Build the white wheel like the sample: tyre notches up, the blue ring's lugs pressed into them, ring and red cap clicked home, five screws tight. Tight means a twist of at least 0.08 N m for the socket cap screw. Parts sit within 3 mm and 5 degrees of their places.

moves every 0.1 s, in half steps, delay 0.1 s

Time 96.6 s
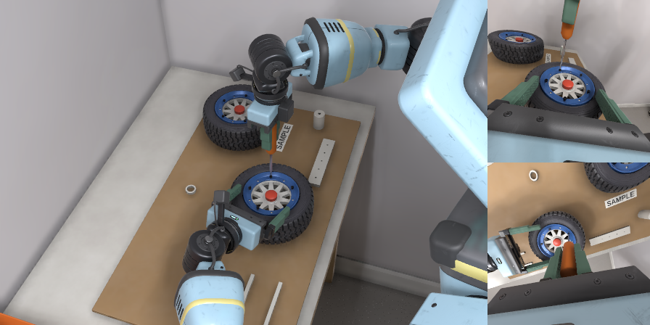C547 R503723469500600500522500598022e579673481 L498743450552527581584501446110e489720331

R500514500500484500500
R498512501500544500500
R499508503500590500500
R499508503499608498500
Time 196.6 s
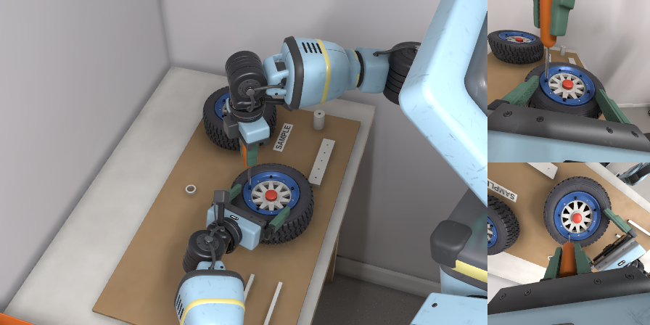C547 R491725461500600500519500402022e568677467 L498743450552526581584501446110e489720331

R498504501500600500500
R500504500502562499500
hold
R499504503500502500500
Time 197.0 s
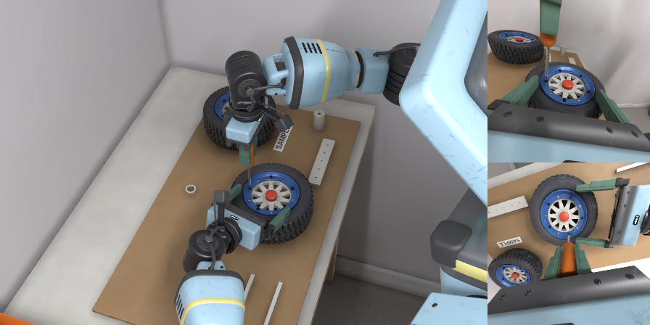C547 R491725461500600500462500408022e568677467 L498743450552526581584501446110e489720331

hold
R499502503500498500500
R498496501502488499500
R498492501502472499500
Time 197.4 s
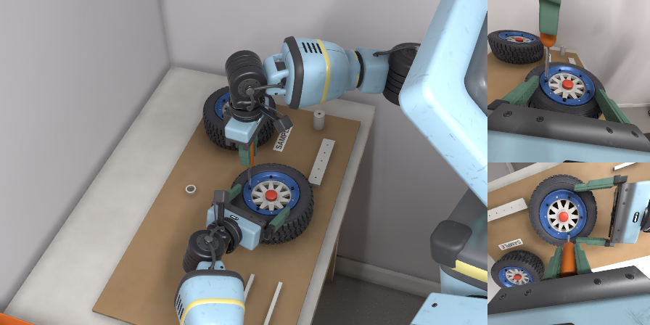C547 R491725461500600499465499406022e568677467 L498743450552526581584501446110e489720331

R500490500503440501500
R500496500501410502500
R498500501500400500500
R498502501500398500500
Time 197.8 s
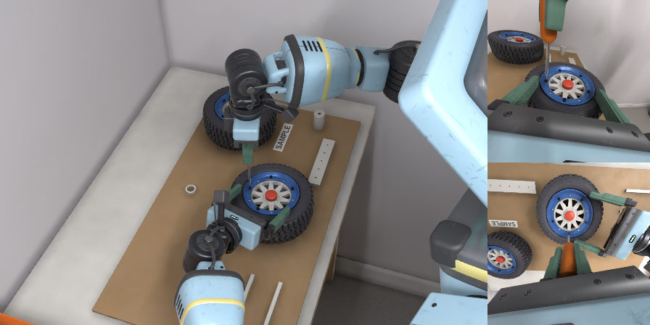C547 R491724461500600500523500403022e568676467 L498743450552527581584501446110e489720331

R499500498500396500500
R500500500500396500500
R500500500500396500500
R500502500500396500500
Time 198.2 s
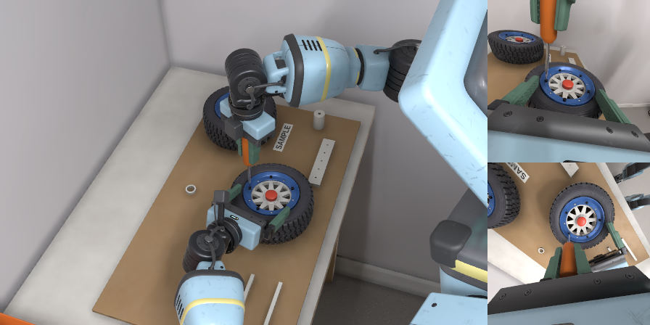C547 R491724461500600500580500440022e568675467 L498743450552527581584501446110e489720331

R498502501500396500500
R499500503500396500500
R500500500503396501500
R500500500503396501500
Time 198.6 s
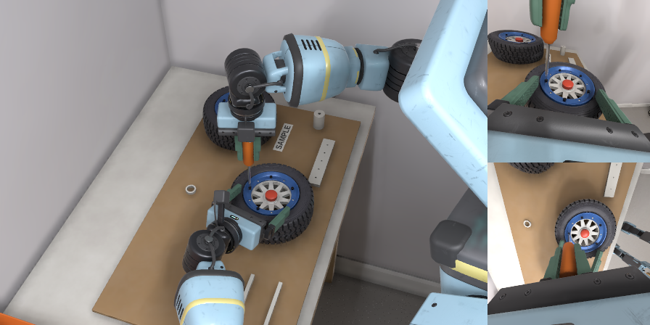C547 R491724461500600500599500515022e568675467 L498743450552526581584501446110e489720331

R500500500500396500500
R498500501500396500500
R499502503500396500500
R501502502500402500500
